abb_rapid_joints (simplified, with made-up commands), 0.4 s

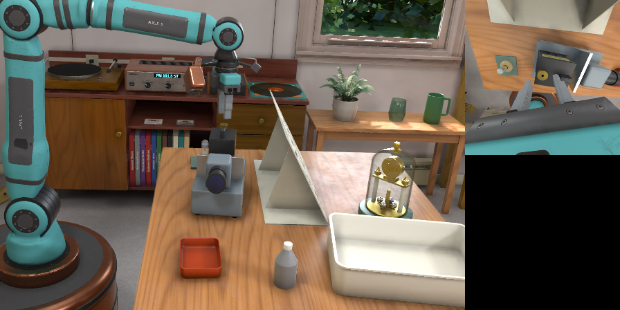R joints -19 -2 99 0 83 160, 607 191 234, 0 -1 -100, 63 -77 0, 42. Camera 1094 -1246 725, -28 88 -38, 95 32 5
MoveAbsJ [-19.4,-1.8,99.1,-0.3,82.6,160.2], v10, fine, tool0;
g_MoveTo 42.1;

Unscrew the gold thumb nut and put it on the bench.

MoveAbsJ [-19.3,-1.7,101.6,-0.2,79.8,160.8], v50, fine, tool0;
